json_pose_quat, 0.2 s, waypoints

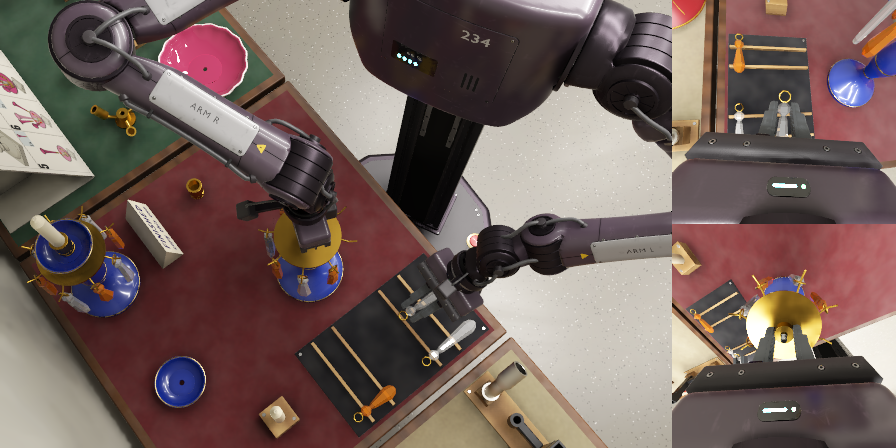R 322 -104 231, 0 -1 -100, -74 -67 0, 25. L 330 105 104, 49 -39 -78, -54 -84 8, 17. Base. Camera 656 92 1387, -30 -13 -95, -44 90 2
{"right": {"position": [0.322, -0.104, 0.231], "rotation": [0.002, 0.915, -0.403, 0.003], "gripper": 0.025}, "left": {"position": [0.330, 0.105, 0.104], "rotation": [0.129, 0.909, -0.252, 0.306], "gripper": 0.017}, "base": [0.000, 0.000, 0.000]}

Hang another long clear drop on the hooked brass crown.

{"right": {"position": [0.321, -0.104, 0.232], "rotation": [0.001, 0.915, -0.403, 0.002], "gripper": 0.000}, "left": {"position": [0.322, 0.093, 0.118], "rotation": [0.167, 0.875, -0.267, 0.366], "gripper": 0.000}}
